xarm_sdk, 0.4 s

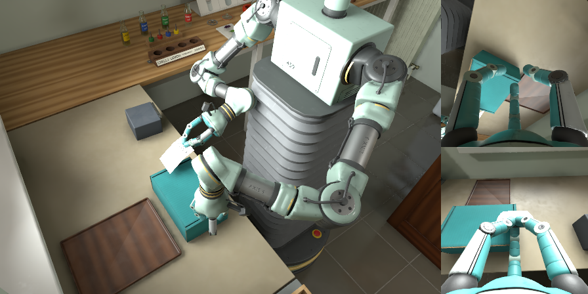R 450 -110 170, 92 -3 -38, -22 -85 -47, 0, tips 0 -5 147, 6 4 147, -8 5 146. L 540 174 169, 0 0 -100, 50 87 1, 35, tips 0 26 147, 22 -13 147, -22 -13 146. Base. Camera 789 549 989, -39 -54 -75, -83 56 2
right.set_servo_cartesian([450.4, -110.0, 169.6, -128.8, -52.6, -59.1])
right.set_gripper_position(0)
right.move_thumb(0.0, -5.1, 146.9)
right.move_index(6.2, 4.3, 147.2)
right.move_middle(-8.2, 5.3, 146.4)
left.set_servo_cartesian([539.6, 173.9, 169.5, 179.6, 0.0, 150.0])
left.set_gripper_position(209)
left.move_thumb(0.0, 25.6, 146.8)
left.move_index(21.8, -12.7, 146.6)
left.move_middle(-22.1, -12.9, 146.0)
base.move(0.0, 0.0, 0.0)

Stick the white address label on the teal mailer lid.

right.set_servo_cartesian([469.9, -12.1, 186.4, -140.6, -47.2, -48.4])
right.set_gripper_position(1)
right.move_thumb(0.0, 2.8, 143.0)
right.move_index(-2.9, -1.8, 142.0)
right.move_middle(-0.8, 0.0, 141.6)
left.set_servo_cartesian([539.5, 174.5, 169.4, 179.6, 0.1, 150.0])
left.set_gripper_position(210)
left.move_thumb(0.0, 25.5, 146.8)
left.move_index(22.2, -12.8, 147.0)
left.move_middle(-22.4, -13.1, 146.1)
